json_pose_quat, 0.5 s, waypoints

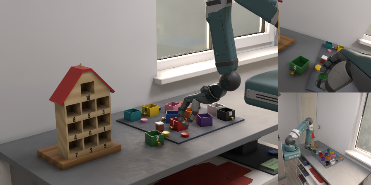R 438 158 85, 16 41 -90, 98 -15 10, 22, tips 15 29 124, 21 64 124, 4 68 125. Base. Camera -755 1270 638, 77 -58 -26, -61 -79 -3
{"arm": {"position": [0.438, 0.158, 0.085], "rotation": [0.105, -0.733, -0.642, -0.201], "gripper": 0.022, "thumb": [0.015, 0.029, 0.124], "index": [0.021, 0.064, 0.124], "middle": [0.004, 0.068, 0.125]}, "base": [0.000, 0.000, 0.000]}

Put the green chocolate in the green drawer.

{"arm": {"position": [0.499, 0.250, 0.078], "rotation": [0.121, -0.690, -0.686, -0.195], "gripper": 0.008, "thumb": [0.015, 0.032, 0.123], "middle": [0.004, 0.065, 0.125]}}
